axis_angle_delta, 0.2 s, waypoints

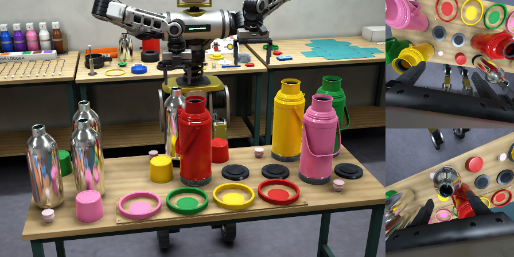R 378 -122 361, 0 0 -100, 13 99 0, 79. L 462 151 449, 0 0 -100, -8 -100 0, 110. Base. Camera 2176 -327 973, -90 13 -41, 15 99 -1

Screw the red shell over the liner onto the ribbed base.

right position: 4.0 1.3 1.1; rotation: 0.00 0.00 -1.00 18.0; gripper: 8.6
left position: -2.2 3.4 -2.6; rotation: 0.03 0.99 -0.10 0.1
base: 0.0 0.0 0.0
